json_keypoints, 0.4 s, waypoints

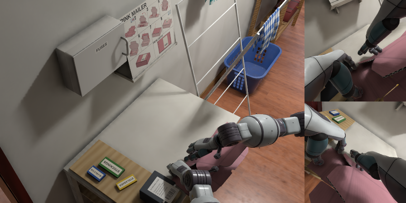R 534 17 821, -20 1 -98, 98 -3 -21, 0, tips 83 118 98, 33 100 130, 7 105 137. L 574 149 804, -1 -14 -99, -97 26 -3, 68, tips 21 -12 153, 30 -100 155, 6 -102 155. Base. Camera 249 825 2094, 41 -55 -73, -80 -60 0
{"right": {"points": [558.1, 15.9, 938.8, 523.8, 17.2, 823.4, 543.3, 16.6, 819.3], "thumb": [83.5, 118.0, 98.2], "index": [33.5, 100.1, 129.7], "middle": [7.1, 105.2, 137.2]}, "left": {"points": [575.2, 166.1, 922.5, 531.1, 160.3, 802.6, 616.3, 137.3, 804.9], "thumb": [20.9, -12.4, 153.0], "index": [29.6, -99.8, 154.7], "middle": [6.3, -102.5, 154.6]}, "base": [0.0, 0.0, 0.000]}

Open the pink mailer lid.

{"right": {"points": [550.9, 16.9, 935.7, 515.3, 19.5, 820.7, 534.8, 18.2, 816.4], "thumb": [83.3, 118.2, 98.5], "index": [32.8, 100.8, 130.6], "middle": [7.1, 103.8, 138.0]}, "left": {"points": [571.6, 168.3, 907.3, 537.9, 158.7, 786.9, 608.0, 140.2, 790.6], "thumb": [21.7, -16.4, 153.7], "index": [29.6, -97.7, 154.7], "middle": [6.1, -99.9, 154.6]}, "base": [-0.1, 0.0, 0.000]}
